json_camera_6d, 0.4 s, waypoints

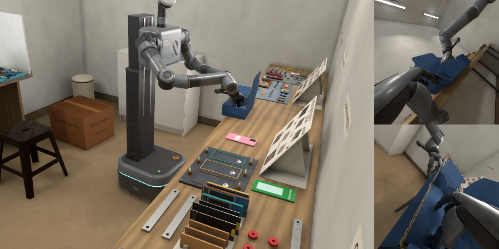R 308 -86 1945, 17 93 34, 49 -38 78, 41, tips 14 8 123, 27 87 124, 6 44 74, -13 41 65. L 331 -162 2156, 23 89 -40, -17 44 88, 42, tips 17 -8 123, 27 -88 125, 6 -44 75, -13 -40 67. Base. Camera 1574, 7 -90 -43
{"right": {"position": [0.308, -0.086, 1.945], "rotation": [-0.853, -0.039, 0.520, 0.494, -0.377, 0.783], "gripper": 0.041, "thumb": [0.014, 0.008, 0.123], "index": [0.027, 0.087, 0.124], "middle": [0.006, 0.044, 0.074], "ring": [-0.013, 0.041, 0.065]}, "left": {"position": [0.331, -0.162, 2.156], "rotation": [-0.958, 0.134, -0.255, -0.173, 0.441, 0.881], "gripper": 0.042, "thumb": [0.017, -0.008, 0.123], "index": [0.027, -0.088, 0.125], "middle": [0.006, -0.044, 0.075], "ring": [-0.013, -0.040, 0.067]}, "base": [0.000, 0.000, 0.000]}

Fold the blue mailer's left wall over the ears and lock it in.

{"right": {"position": [0.305, -0.073, 1.948], "rotation": [-0.857, -0.051, 0.514, 0.493, -0.377, 0.784], "gripper": 0.044, "thumb": [0.017, 0.005, 0.124], "index": [0.027, 0.087, 0.125], "middle": [0.006, 0.044, 0.073], "ring": [-0.013, 0.041, 0.066]}, "left": {"position": [0.335, -0.166, 2.148], "rotation": [-0.976, 0.092, -0.195, -0.142, 0.407, 0.902], "gripper": 0.043, "thumb": [0.017, -0.008, 0.124], "index": [0.027, -0.090, 0.124], "middle": [0.006, -0.044, 0.075], "ring": [-0.013, -0.040, 0.067]}, "base": [0.000, 0.000, 0.000]}
